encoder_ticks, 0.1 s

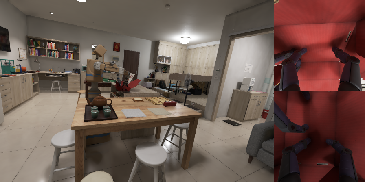R joints 85 10 -96 64 -59 12 147, 469 -39 18, 0 43 -90, 100 -2 -1, 42, tips 0 -33 145, 0 26 145. L joints 106 -9 -124 89 -56 -1 96, 430 46 23, 28 0 -96, 3 100 1, 72, tips 0 44 146, 0 -44 147. Torso joints 455. Base. Camera -91 -1855 386, 39 90 -19, 92 -38 9
3020,2165,952,2778,1371,2185,3723,42,0,-33,145,0,26,145,3259,1950,634,3055,1413,2037,3138,72,0,44,146,0,-44,147,455,0,0,2048

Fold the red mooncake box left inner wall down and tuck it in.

3016,2167,949,2782,1374,2175,3723,49,0,-33,146,0,32,147,3214,1959,654,3033,1392,2003,3110,72,0,44,146,0,-44,147,457,0,0,2048
